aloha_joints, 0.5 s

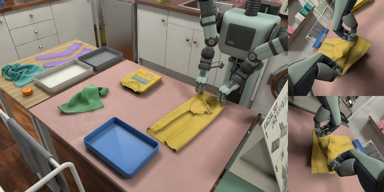R joints 136 -8 33 131 23 30 8, 404 -27 851, 0 0 -100, 93 36 0, 0, tips 13 43 101, 19 46 104, 4 48 104, -10 43 102. L joints 124 26 42 136 36 35 -19, 406 92 852, 0 0 -100, -92 40 0, 0, tips 13 -37 102, 17 -48 105, 3 -47 104, -10 -43 102. Torso joints 684. Base. Camera 1325 412 1534, -59 -55 -59, -68 73 0
[2.158, 0.447, 0.732, 2.374, 0.620, 0.607, -0.339, 0.00, 0.013, -0.037, 0.102, 0.017, -0.048, 0.105, 0.003, -0.047, 0.104, -0.010, -0.043, 0.102, 2.367, -0.138, 0.583, 2.291, 0.394, 0.532, 0.136, 0.00, 0.013, 0.043, 0.101, 0.019, 0.046, 0.104, 0.004, 0.048, 0.104, -0.010, 0.043, 0.102, 0.684, 0.000, 0.000, 0.000]

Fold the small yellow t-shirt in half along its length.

[2.259, 0.457, 0.757, 2.408, 0.657, 0.523, -0.285, 0.00, 0.015, -0.053, 0.095, 0.017, -0.035, 0.100, 0.004, -0.043, 0.103, -0.010, -0.043, 0.102, 2.468, -0.099, 0.619, 2.324, 0.397, 0.452, 0.140, 0.00, 0.015, 0.053, 0.096, 0.017, 0.037, 0.100, 0.004, 0.043, 0.102, -0.010, 0.043, 0.102, 0.684, 0.000, 0.000, 0.001]
